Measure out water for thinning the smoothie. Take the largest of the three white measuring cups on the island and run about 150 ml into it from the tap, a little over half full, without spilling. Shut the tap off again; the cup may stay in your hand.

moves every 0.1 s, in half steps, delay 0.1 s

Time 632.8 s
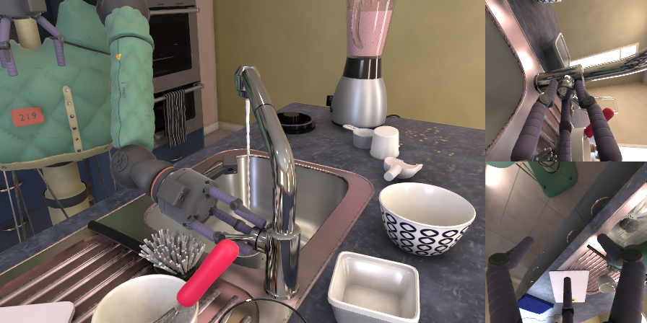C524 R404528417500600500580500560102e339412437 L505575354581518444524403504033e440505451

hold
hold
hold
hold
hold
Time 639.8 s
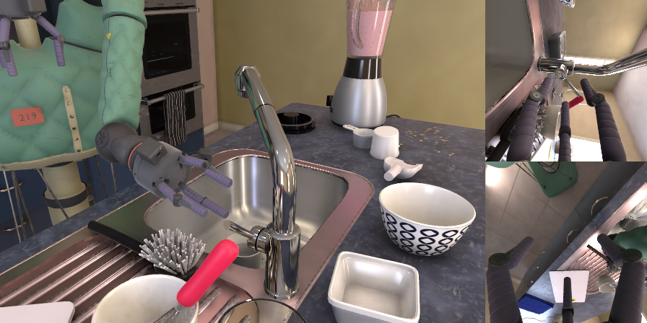C524 R404528417500600500580500560102e339412437 L491568367577515439542415532053e438492461

hold
hold
hold
hold
hold
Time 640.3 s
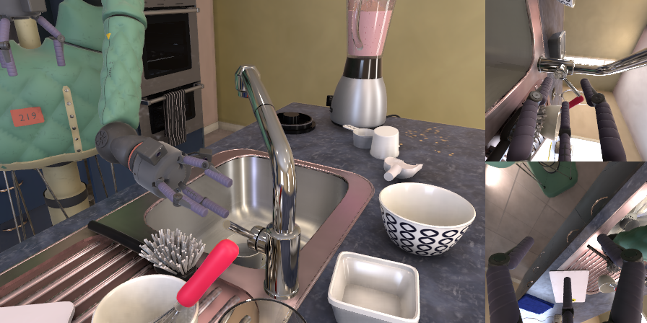C524 R404528417500600500580500560102e339412437 L491568367577515439542415532053e438492461

done
